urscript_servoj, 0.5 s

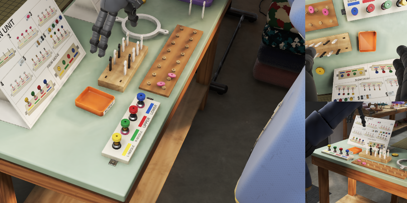R joints 129 15 -101 99 -84 36 82, 674 62 1135, 1 0 -100, 0 100 0, 152, tips 0 -92 177, 15 90 178, -15 90 178. Torso joints 544. Base. Camera -96 1071 2071, 38 -62 -69, -82 -57 6
servoj([2.2452, 0.2581, -1.7663, 1.7270, -1.4612, 0.6358, 1.4368])
rq_move(0)
set_thumb([0.000, -0.092, 0.177])
set_index([0.015, 0.090, 0.178])
set_middle([-0.015, 0.090, 0.178])
set_torso([0.544])
set_base([0.000, 0.000, 0.0000])

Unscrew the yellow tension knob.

servoj([2.2438, 0.2589, -1.7661, 1.7258, -1.4605, 0.6362, 1.4378])
set_base([-0.004, 0.000, 0.0066])
